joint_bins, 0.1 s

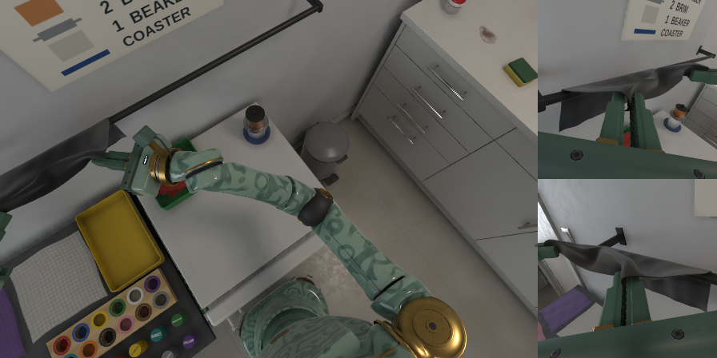R joints 74 4 -37 84 58 -59 24, 654 70 1291, 69 71 -13, 71 -70 -1, 2. L joints 71 46 -28 82 117 -62 -14, 652 267 1296, 68 -72 -12, -73 -69 1, 8. Torso joints 354. Base. Camera 307 -72 1795, 25 -18 -95, -58 -82 0

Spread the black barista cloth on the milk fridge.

129 128 128 138 126 115 142 0 129 135 126 140 124 129 142 15 128 128 128 128
